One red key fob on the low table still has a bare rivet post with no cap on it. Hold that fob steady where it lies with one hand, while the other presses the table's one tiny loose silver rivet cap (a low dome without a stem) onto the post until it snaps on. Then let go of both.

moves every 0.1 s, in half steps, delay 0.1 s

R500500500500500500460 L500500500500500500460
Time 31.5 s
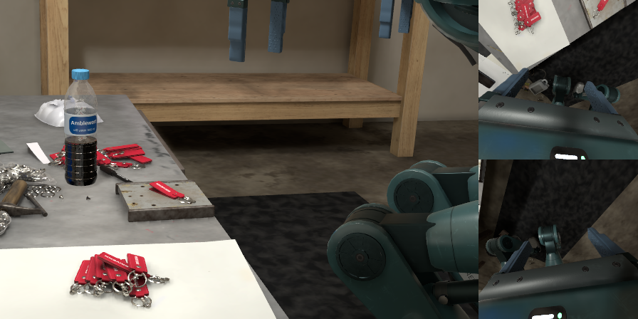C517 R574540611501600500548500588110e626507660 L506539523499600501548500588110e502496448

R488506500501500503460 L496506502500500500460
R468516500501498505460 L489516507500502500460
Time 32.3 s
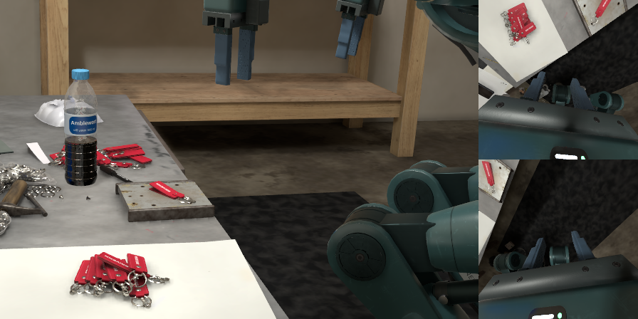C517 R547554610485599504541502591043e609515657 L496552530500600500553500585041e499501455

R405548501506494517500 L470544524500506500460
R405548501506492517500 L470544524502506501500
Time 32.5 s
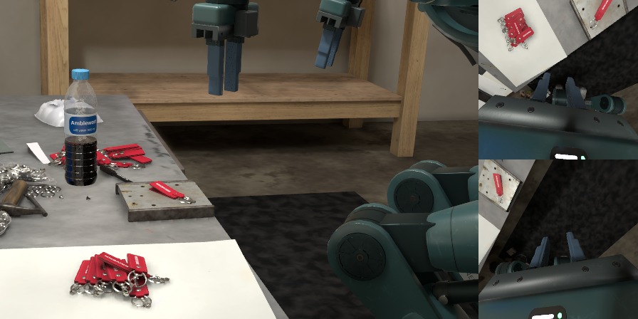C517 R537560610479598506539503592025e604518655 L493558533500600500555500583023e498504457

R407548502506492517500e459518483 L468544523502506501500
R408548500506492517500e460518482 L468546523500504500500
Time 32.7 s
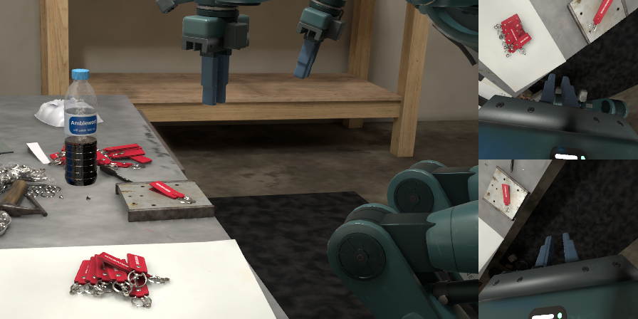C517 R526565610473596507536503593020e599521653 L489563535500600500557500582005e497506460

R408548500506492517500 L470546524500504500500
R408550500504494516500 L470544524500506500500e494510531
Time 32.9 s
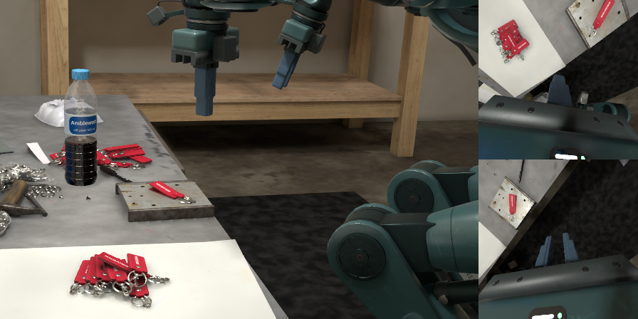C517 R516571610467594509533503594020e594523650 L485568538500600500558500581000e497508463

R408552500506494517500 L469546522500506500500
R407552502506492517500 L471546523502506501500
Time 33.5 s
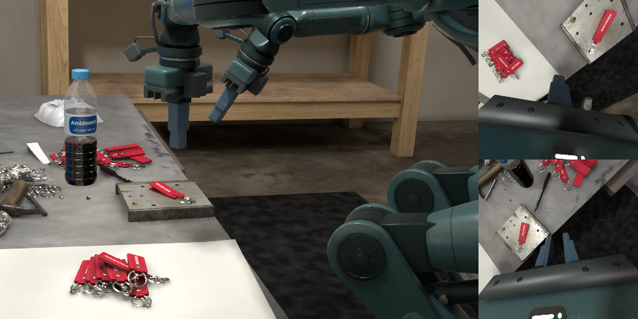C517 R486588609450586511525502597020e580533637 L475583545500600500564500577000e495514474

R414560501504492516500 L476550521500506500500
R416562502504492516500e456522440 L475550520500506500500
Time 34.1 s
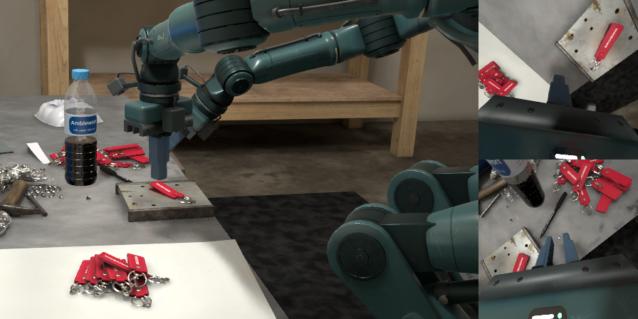C517 R463608609436576511517500598020e567541617 L468598551500600500568500573000e496522484

R485524503501498505500 L497516505500502500500
R492514502 L498510503
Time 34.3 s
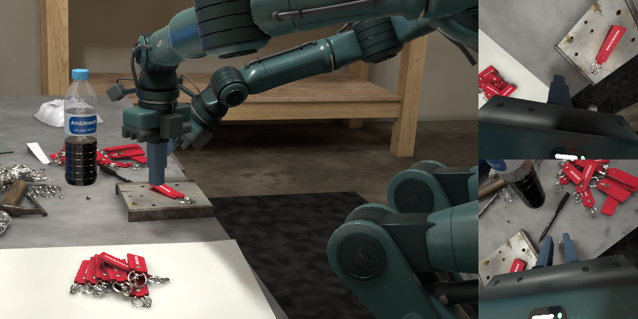C517 R461611610435575511516500599020e566542613 L468600551500600500569500573000e497523485

R496506502
hold
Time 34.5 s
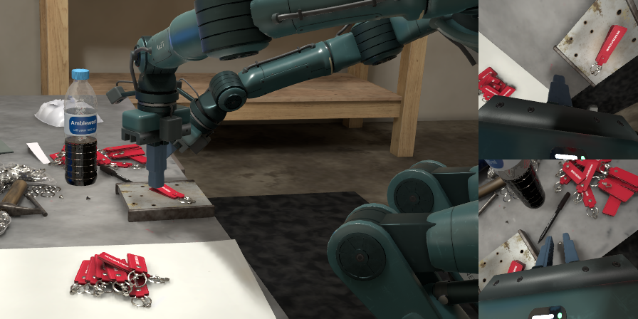C517 R461612610434575511516500599020e566542612 L468600552500600500569500572000e497523485

R500500500
hold
hold
hold
R500500500
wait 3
R498502499
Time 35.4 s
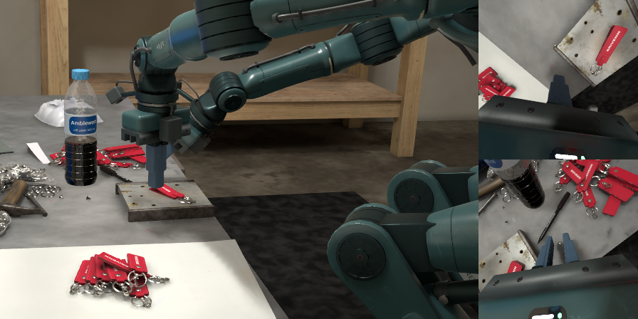C517 R461612610434575511516500599020e566542612 L468600552500600500569500572000e497523485

R498506499
R497510498
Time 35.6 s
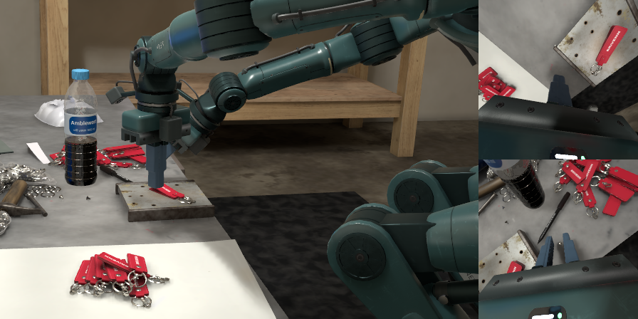C517 R461612610434575511516500599020e565542611 L468600552500600500569500572000e497523485

R497512501
R497512501
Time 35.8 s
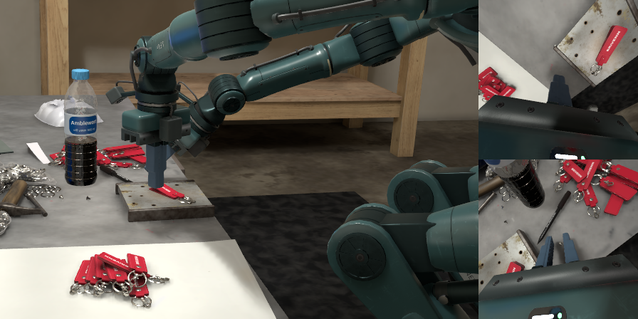C517 R460614610434575511516500599020e565543610 L468600552500600500569500572000e497523485

R497510501
R497510501
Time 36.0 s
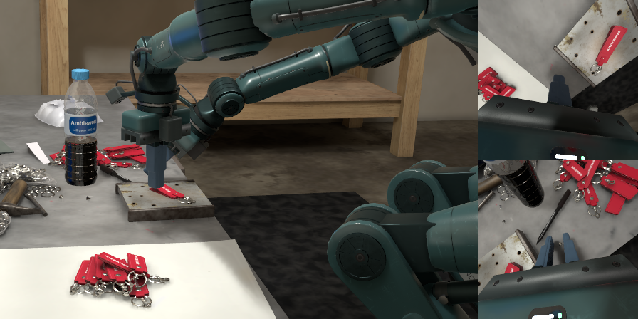C517 R460615610434575511516500599020e564543608 L468600552500600500569500572000e497523485

R497512501
R498512499
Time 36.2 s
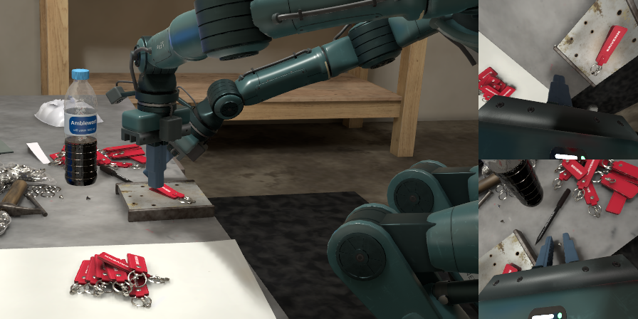C517 R460616610434575511516500599020e564543606 L468600552500600500569500572000e497523485

R500512500
R500508500
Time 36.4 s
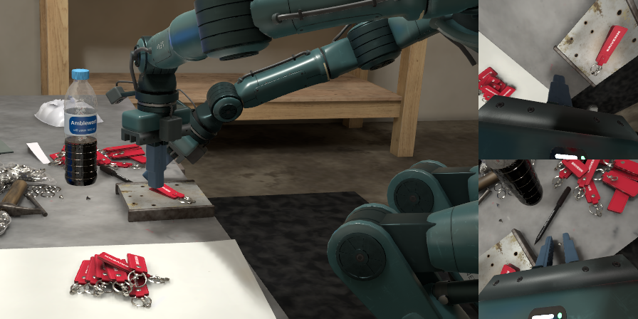C517 R460617610434575511516500599020e563543604 L468600552500600500569500572000e497523485

R500506500
R500506500
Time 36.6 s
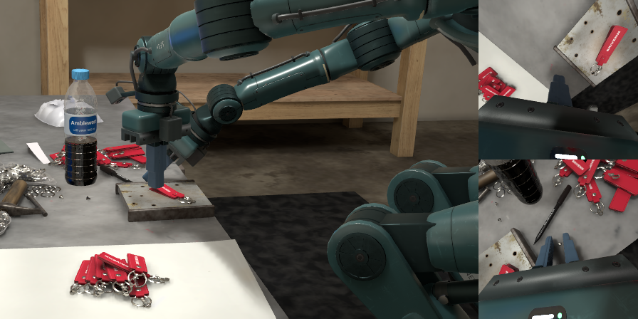C517 R460618610434575511516500599020e563543603 L468600552500600500569500572000e497523485

R500506500
R500506500
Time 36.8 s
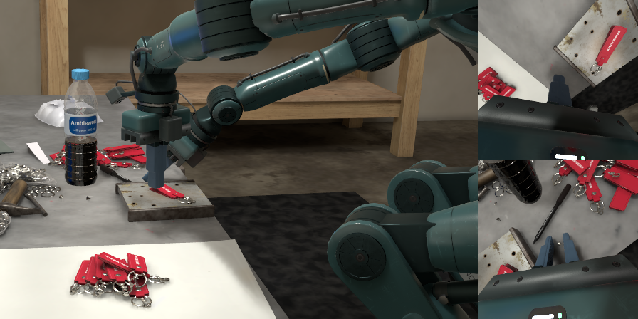C517 R460618610434575511517500599020e563544602 L468600552500600500569500572000e497523485

R500500500
hold
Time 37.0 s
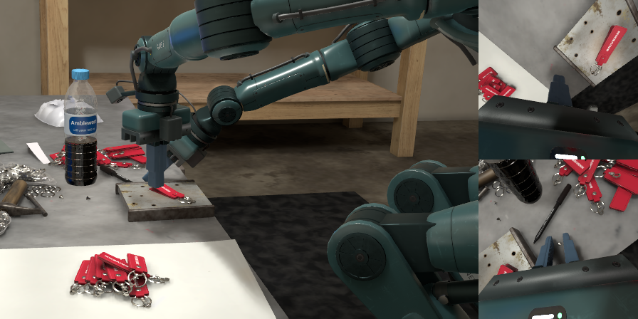C517 R460618610434575511516500599020e563544602 L468600552500600500569500572000e497523485

hold
hold
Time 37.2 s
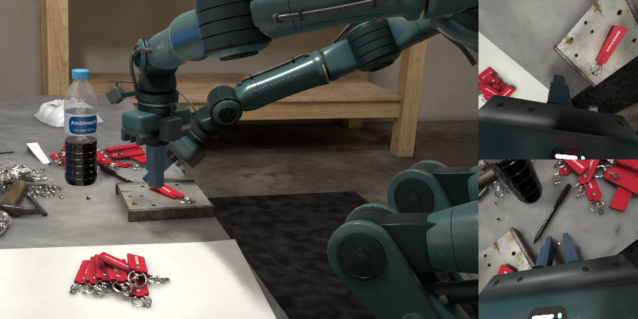C517 R460618610434575511516500599020e563544603 L468600552500600500569500572000e497523485

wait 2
R500500500500500500480
hold
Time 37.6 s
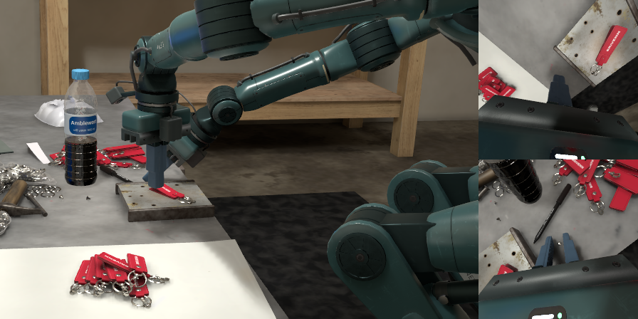C517 R460618610434575511516500599018e563544602 L468600552500600500569500572000e497523485

hold
hold
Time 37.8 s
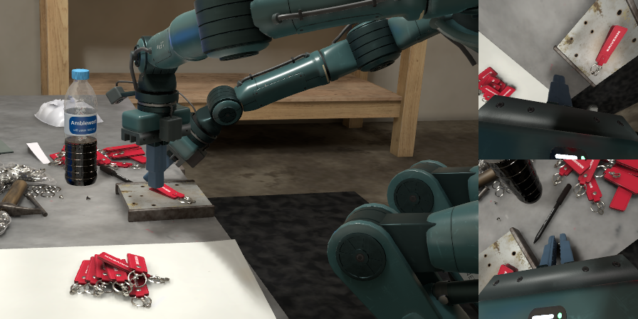C517 R460618610434575511516500599007e563544602 L468600552500600500569500572000e497523485

hold
hold
R500484500500498500500
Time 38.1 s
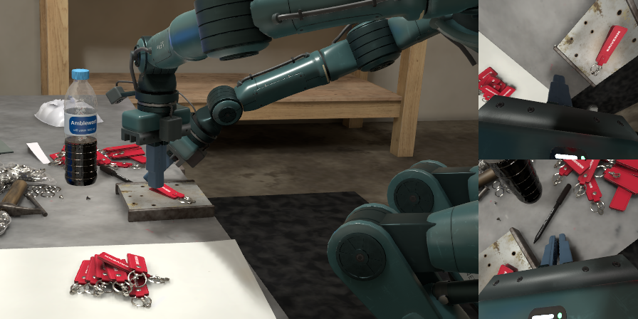C517 R460618610434575511516500599006e563544602 L468600552500600500569500572000e497523485

R501466498
R506448485500496500500
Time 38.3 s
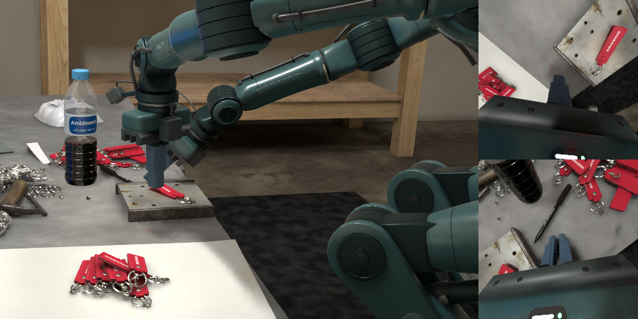C517 R460616610434575511516500599006e564543607 L468600552500600500569500572000e497523485

R514440464499494502500
R523456444499494502500
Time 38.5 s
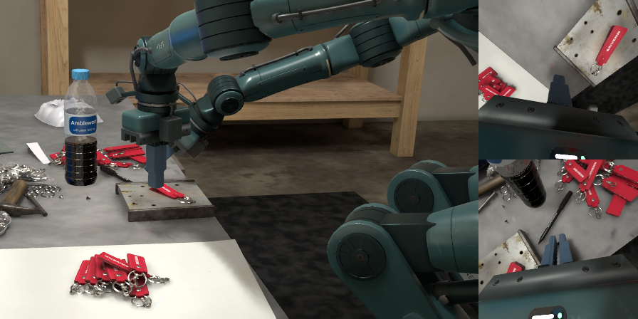C517 R461610607434574509514500599006e567542615 L468600552500600500569500572000e497523485

R529480425500494500500
R533496415500494500500
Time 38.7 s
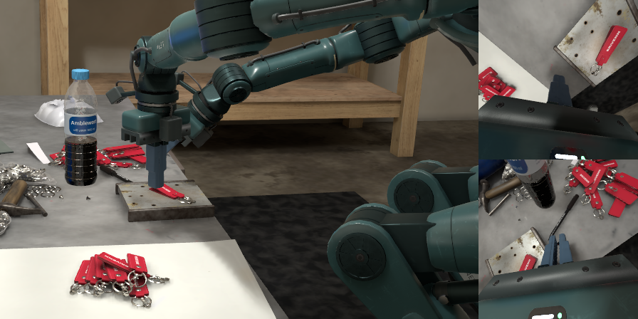C517 R464606600433574508512500599006e569543617 L468600552500600500569500572000e497523485

R532502419500494500500e508514498
R527508428500494500500e504512493
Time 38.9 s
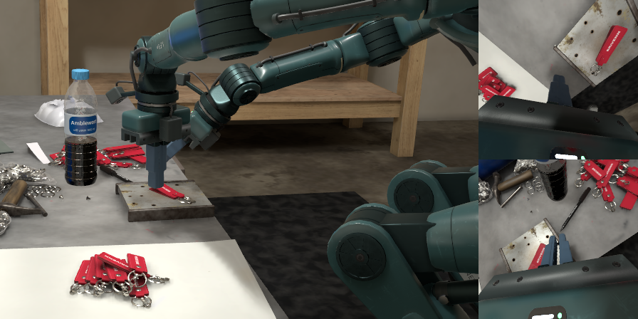C517 R468605591433574506510500600006e570545617 L468600552500600500569500572000e497523485

R524508438500494500500e502512489
R518508453
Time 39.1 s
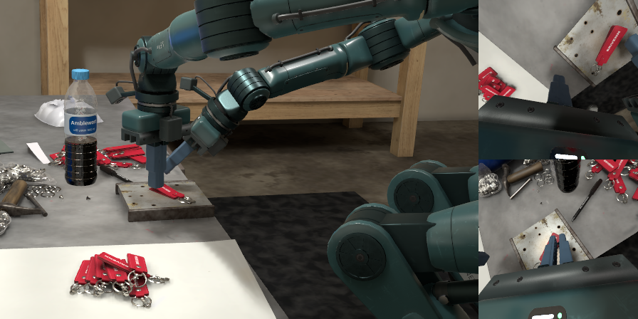C517 R471606583433574505507500600006e570546616 L468600552500600500569500572000e497523485

R512508468500498500500
R506508481500498500500
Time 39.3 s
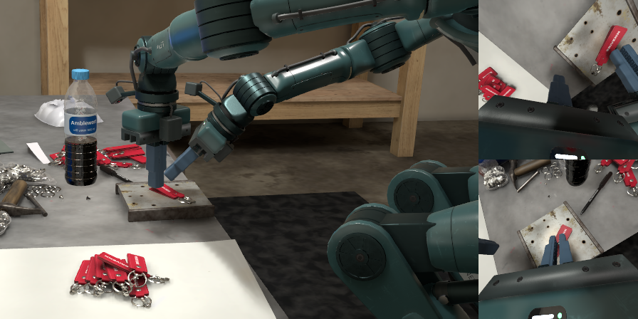C517 R472607579433574504507500600006e571547615 L468600552500600500569500572000e497523485

R503506490
R502504497
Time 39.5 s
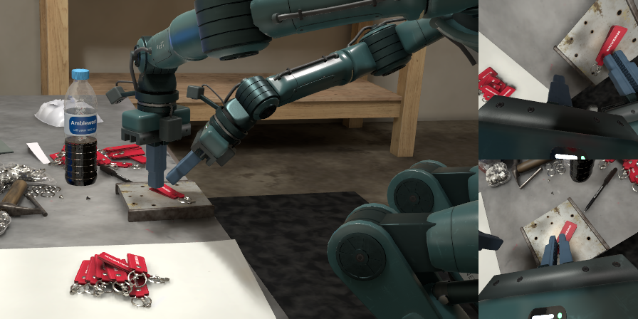C517 R473608577433574504506500600006e571548614 L468600552500600500569500572000e497523485

hold
R500500500
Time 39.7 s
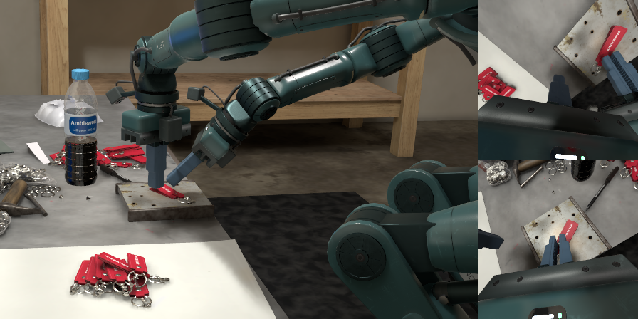C517 R473608577433574504506500600006e571548614 L468600552500600500569500572000e497523485

hold
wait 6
R501504498
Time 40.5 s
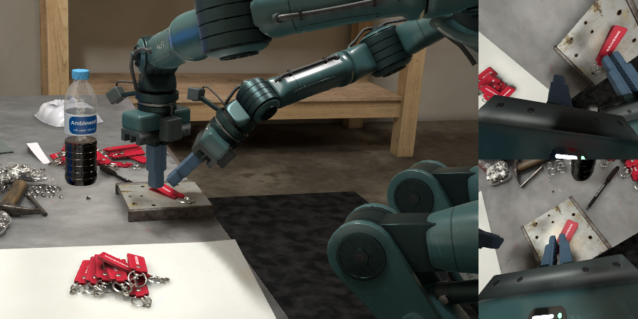C517 R473608577433574504506500600006e571548614 L468600552500600500569500572000e497523485

R503508499
R504512498
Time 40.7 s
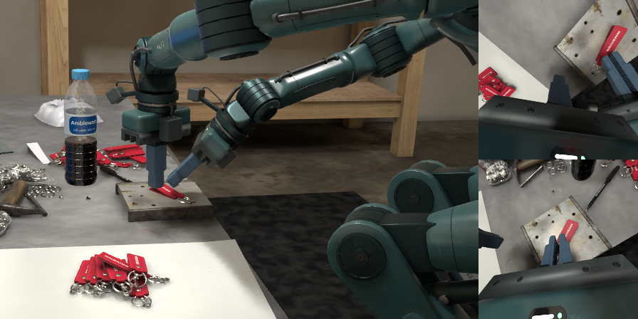C517 R473609576433574504506500600006e571548614 L468600552500600500569500572000e497523485

R503512499
R501510498
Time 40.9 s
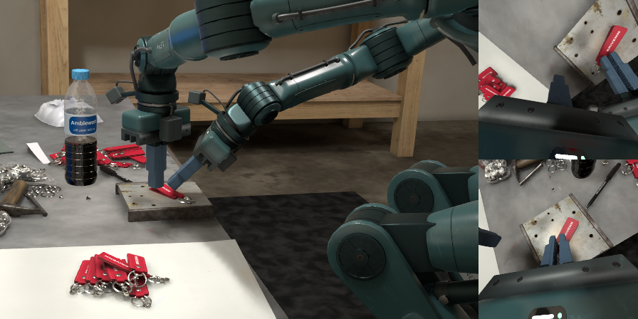C517 R474610576433574504506500600006e571549613 L468600552500600500569500572000e497523485

R500508500
R500508500
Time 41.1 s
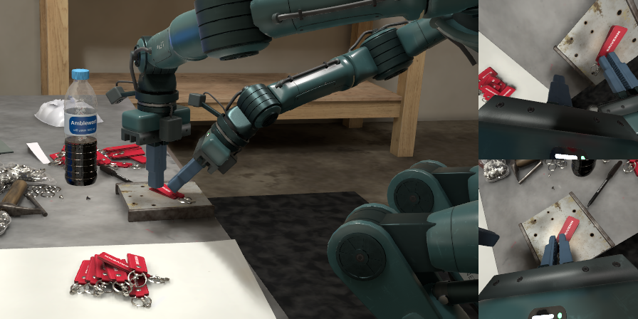C517 R474611576433574504506500600006e571549613 L468600552500600500569500572000e497523485

R500506500
R501504498
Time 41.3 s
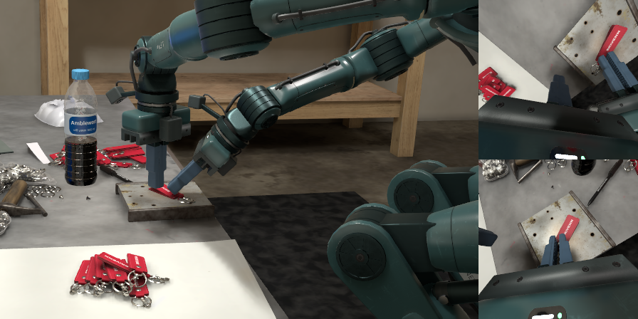C517 R474612576433574504506500600006e571549613 L468600552500600500569500572000e497523485

R500500500
hold
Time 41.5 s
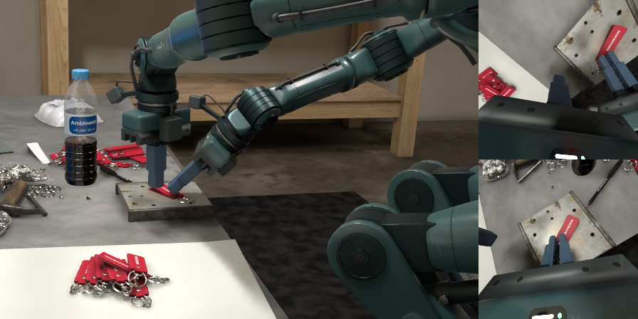C517 R474611576433574504506500600006e571549613 L468600552500600500569500572000e497523485

hold
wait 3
R502500501500500500510
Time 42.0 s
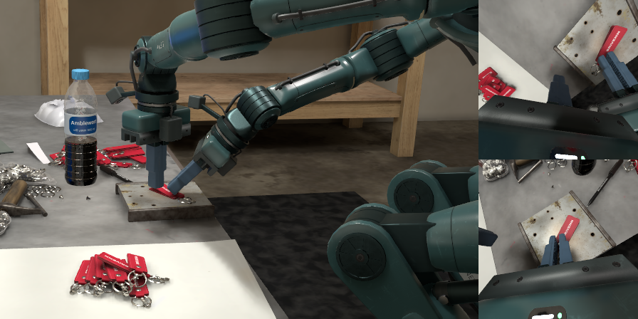C517 R474611576433574504506500600006e571549613 L468600552500600500569500572000e497523485

R502500501500500500507
hold
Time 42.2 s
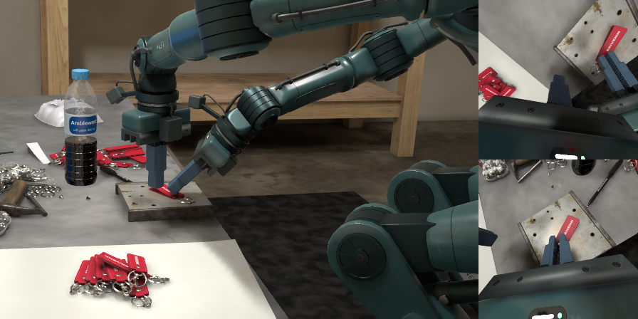C517 R474611576433574504506500600016e571549613 L468600552500600500569500572000e497523485

hold
hold
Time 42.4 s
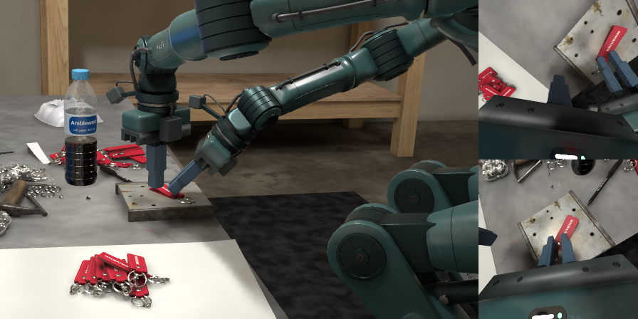C517 R474612576433574504506500600013e571549613 L468600552500600500569500572000e497523485

hold
R501498498499492506500 L501500505
R504494498496482514500 L501502514
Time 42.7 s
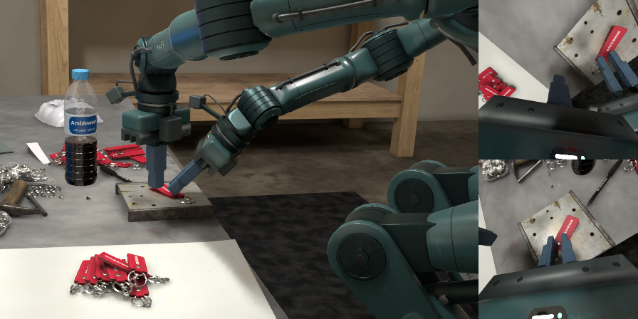C517 R474611576432573503505500600013e571549613 L468600552500600500569500572000e497523485

R506494497496478519500 L500504523
R507492495495474520500 L502504533
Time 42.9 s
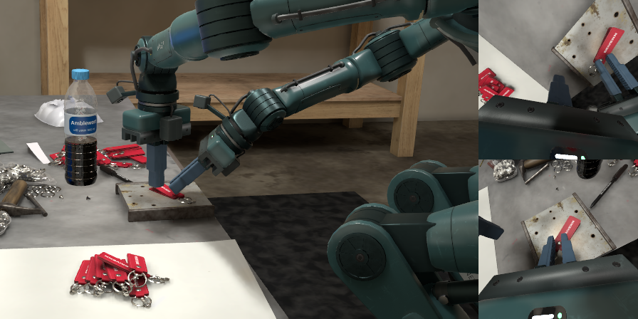C517 R475611576427568495495502600013e575551617 L468601555500600500569500572000e497524488

R508494493495472520500 L503506543
R508496493494472522487 L505508551
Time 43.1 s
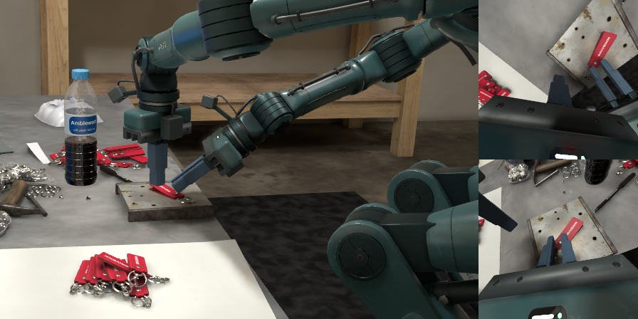C517 R476610575423562485484503599013e578551621 L468601559500600500569500573000e498525493

R509496492494474522500 L506510554
R508496493494474522500 L506512554
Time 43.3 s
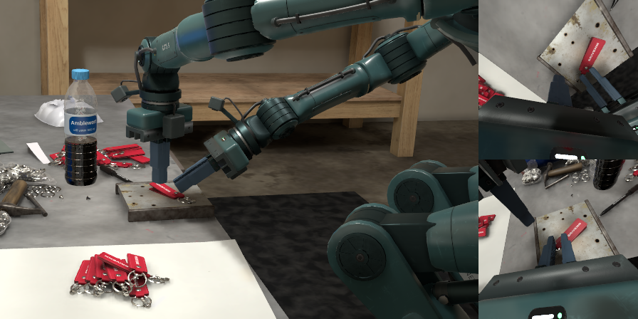C517 R477609574420554476474504596004e582553623 L469602565500600500569500572000e500526500

R509500492494472522500 L507516552
R509502492495474520500 L509518549
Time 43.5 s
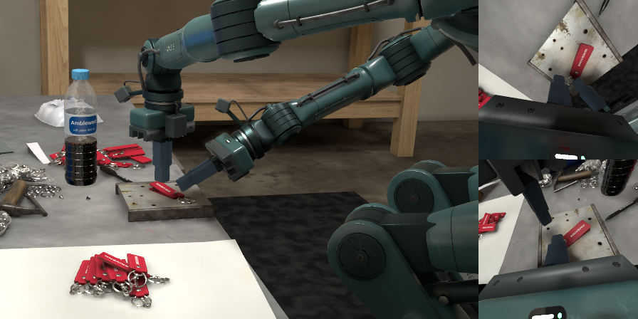C517 R478609573418547466463503593000e584554624 L469604571500600500569500572000e503528507

R508502491496476519500 L514518540
R505504491497480517500 L518518529
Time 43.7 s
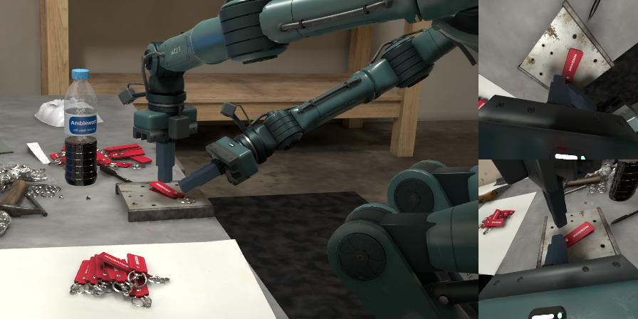C517 R479609573419540458455502589000e585554624 L471606576500600500569500572000e505529513

R501504494497486512500 L517514514
R499502497498490508500 L513510505
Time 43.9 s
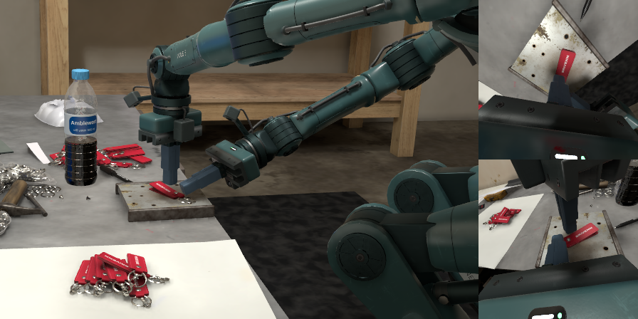C517 R479610572419536453450500586000e585555623 L473608578500600500569500572000e507530514

R500502500
hold
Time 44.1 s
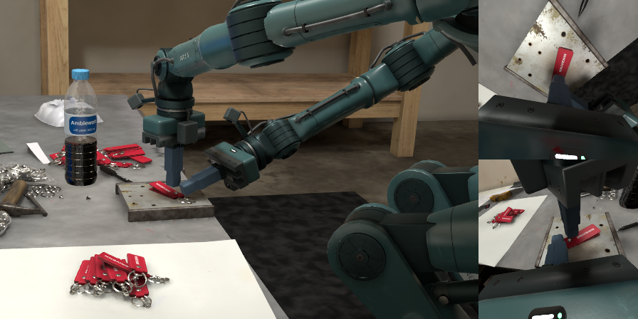C517 R479610572420534451448500585000e585555622 L474608578500600500569500572000e507530514

L500500500
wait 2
R498502499 L502502501
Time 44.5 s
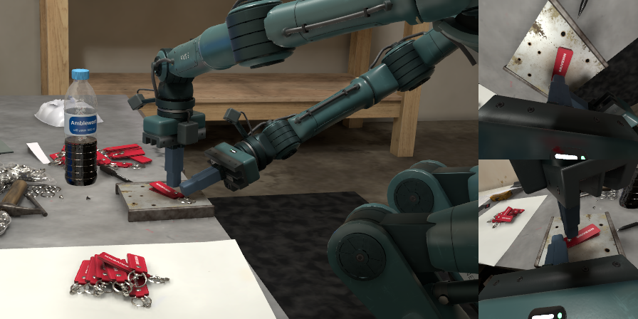C517 R479610572420534451448500585000e585555622 L474608578500600500569500572000e507530514

R498506499 L503504499
R500508500 L503508499
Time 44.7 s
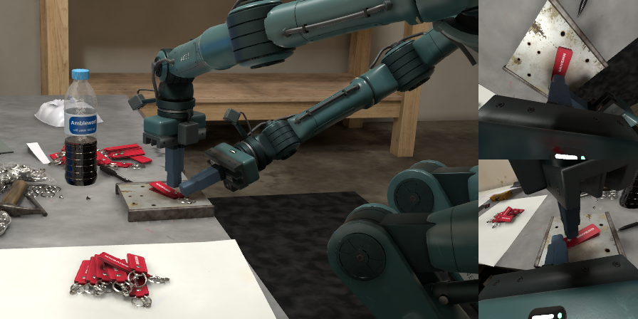C517 R479611572420534451448500585000e584556622 L474609578500600500569500572000e507530514

R500508500 L501508498
R501506498 L503506499
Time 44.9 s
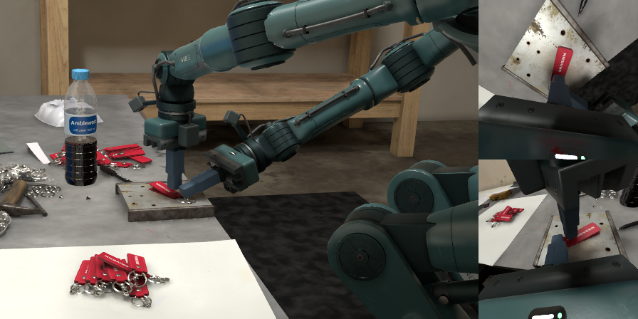C517 R479611572420534451448500585000e584556621 L474610578500600500569500572000e507531514

R501506498
L500502500
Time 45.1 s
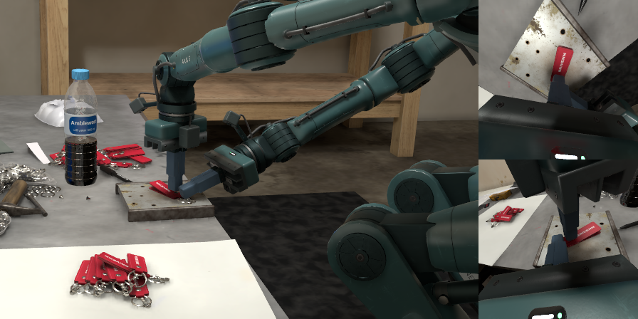C517 R479611572420534451448500585000e584556621 L474610578500600500569500572000e507531514

hold
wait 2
R500508500 L499504502
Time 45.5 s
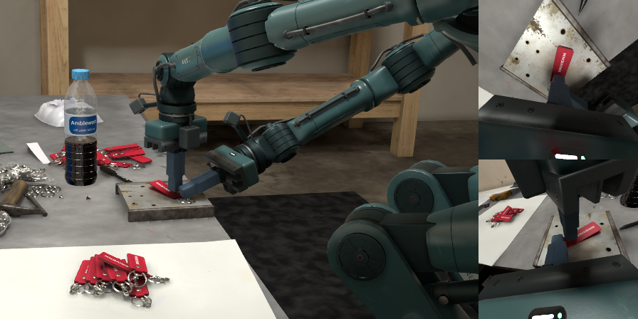C517 R479611572420534451448500585000e584556621 L474610578500600500569500572000e507531514

L499506502
L500510500
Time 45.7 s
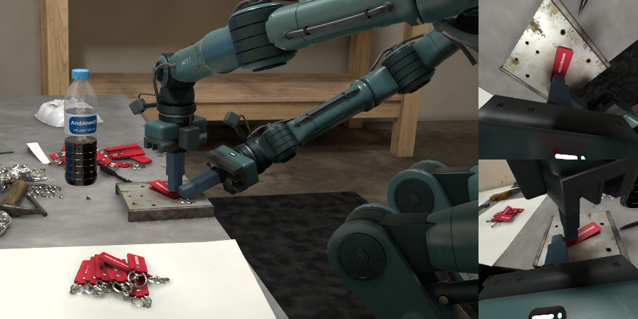C517 R479611572420534451448500585000e584557621 L474611578500600500569500572000e508532515

R502510501 L499512497
L500516496
